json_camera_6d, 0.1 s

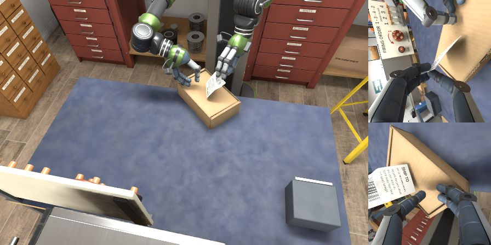R 32 -161 922, 52 59 62, -81 12 57, 21, tips 0 -16 145, 12 22 148, -12 23 148. L 130 -162 834, -47 88 5, 45 19 87, 0, tips 0 5 143, 12 -6 144, -12 -6 145. Base. Camera 764, -4 -56 -83
{"right": {"position": [0.032, -0.161, 0.922], "rotation": [-0.266, 0.800, -0.538, -0.811, 0.115, 0.573], "gripper": 0.021, "thumb": [0.000, -0.016, 0.145], "index": [0.012, 0.022, 0.148], "middle": [-0.012, 0.023, 0.148]}, "left": {"position": [0.130, -0.162, 0.834], "rotation": [-0.764, -0.427, 0.483, 0.447, 0.190, 0.874], "gripper": 0.000, "thumb": [0.000, 0.005, 0.143], "index": [0.012, -0.006, 0.144], "middle": [-0.012, -0.006, 0.145]}, "base": [0.000, 0.000, 0.000]}

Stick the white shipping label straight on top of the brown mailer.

{"right": {"position": [0.013, -0.141, 0.920], "rotation": [-0.215, 0.814, -0.540, -0.823, 0.147, 0.549], "gripper": 0.043, "thumb": [0.000, -0.016, 0.145], "index": [0.012, 0.043, 0.150], "middle": [-0.012, 0.043, 0.151]}, "left": {"position": [0.113, -0.155, 0.836], "rotation": [-0.877, -0.277, 0.392, 0.323, 0.263, 0.909], "gripper": 0.000, "thumb": [0.000, 0.005, 0.144], "index": [0.012, -0.006, 0.145], "middle": [-0.012, -0.005, 0.144]}, "base": [0.000, 0.000, 0.000]}
